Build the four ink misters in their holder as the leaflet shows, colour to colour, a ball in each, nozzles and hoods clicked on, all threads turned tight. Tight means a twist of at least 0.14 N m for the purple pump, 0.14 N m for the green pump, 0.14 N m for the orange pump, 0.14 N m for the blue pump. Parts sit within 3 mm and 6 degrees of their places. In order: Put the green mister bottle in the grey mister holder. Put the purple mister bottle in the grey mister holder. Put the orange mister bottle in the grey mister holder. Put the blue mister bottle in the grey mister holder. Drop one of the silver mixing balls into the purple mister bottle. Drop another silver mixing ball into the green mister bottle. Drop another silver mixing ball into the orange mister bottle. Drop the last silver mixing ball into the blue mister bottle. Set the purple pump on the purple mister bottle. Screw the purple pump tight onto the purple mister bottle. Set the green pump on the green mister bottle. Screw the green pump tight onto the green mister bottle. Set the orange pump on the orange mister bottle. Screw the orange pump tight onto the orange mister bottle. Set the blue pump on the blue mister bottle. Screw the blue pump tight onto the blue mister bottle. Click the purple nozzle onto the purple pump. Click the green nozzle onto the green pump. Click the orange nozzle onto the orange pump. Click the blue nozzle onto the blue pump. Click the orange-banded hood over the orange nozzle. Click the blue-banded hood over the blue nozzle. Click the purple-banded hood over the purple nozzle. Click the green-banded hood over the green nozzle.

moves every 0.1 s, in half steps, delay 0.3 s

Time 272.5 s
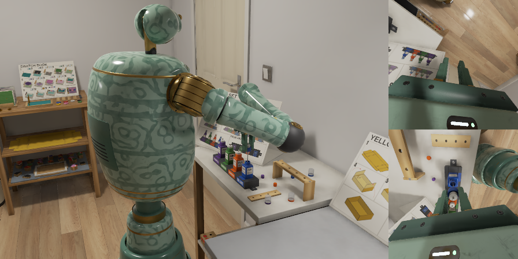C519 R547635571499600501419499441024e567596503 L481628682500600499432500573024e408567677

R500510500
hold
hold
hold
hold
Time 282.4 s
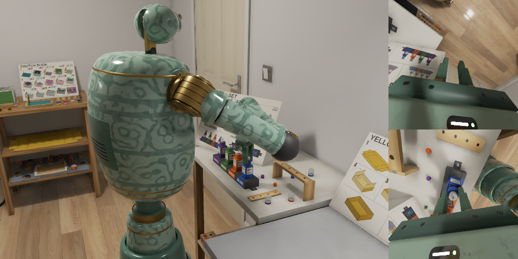C519 R546647571499600500416500445025e564600502 L481628682500600500432500573024e408567677

R498500499502608501500
R498500499502608501500
R497500500500608503500e504492498
R499500502502608504500
R499500502502608504500
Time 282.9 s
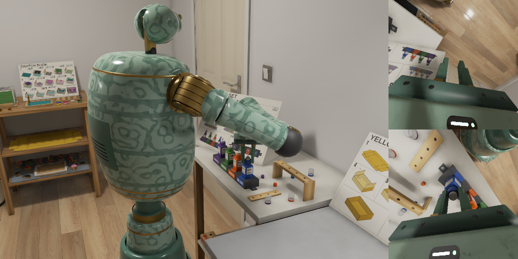C519 R547647571500600500409500542025e567596502 L481628682500600500432500573024e409567677

R497500500502608504500
R497500500500606503500e504494498
R499500502502580501500
R499500502502538501500
hold
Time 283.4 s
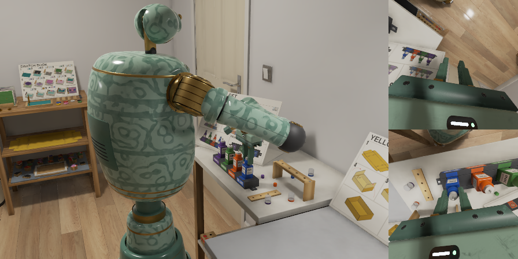C519 R547647571499600500477500597025e568593502 L481628682500600500432500573024e409567677

hold
R499500502502500501510
hold
hold
hold
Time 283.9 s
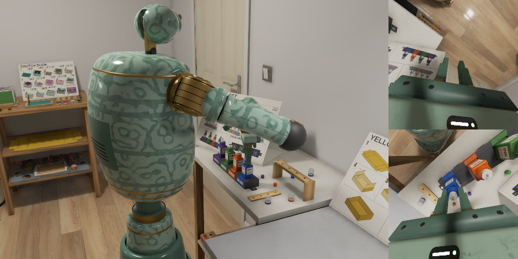C519 R547647571499600500503500600035e568593503 L481628682500600500432500573024e408567677

R498498499503490500500
R498498499501452498500
R500500500501412498500
R500500500500394497500e493514499
R501500498500392497500
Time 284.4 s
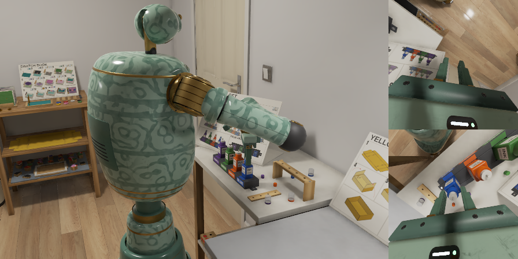C519 R546647571499600501496499600035e568593502 L481628682500600499432500573024e408567677

R498498499501390498500
R498500499501392498500e493514499
R500500500500392497500
R500500500500394497500
R500500500500392497500e492516501
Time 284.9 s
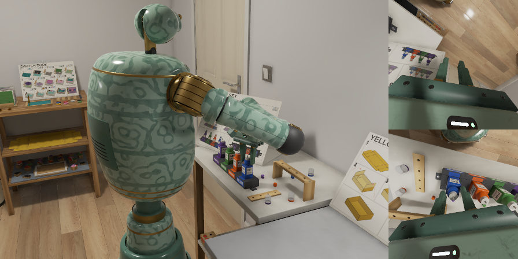C519 R546647571499600501410498544035e566597501 L481628682500600499432500573024e408567677

R498500499500392497500
R500498497501392498500
R501498498501392498500e490516500
R500500500500394497500
R500500500500394497500
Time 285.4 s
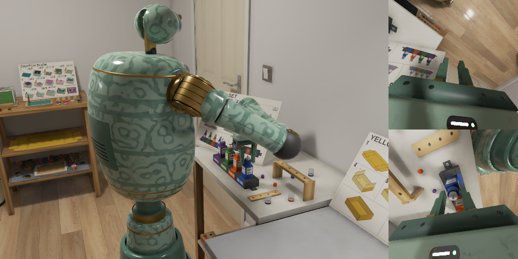C519 R546647571498600501415499447035e565600501 L481628682500600499432500573024e408567677

R500500500501392498500e489516501
R498500499501392498500
R498500499501390498500
R498500499501392498500e487518500
R500500500501392496500
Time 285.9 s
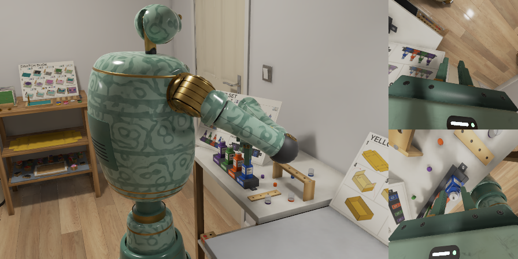C519 R546647571498600501488500401035e562604502 L481628682500600499432500573024e408567677

R500500500503392497500
R500498500501392498500e486520501
R500500497500402497500
R500500500500440497500
R500500500500478500500
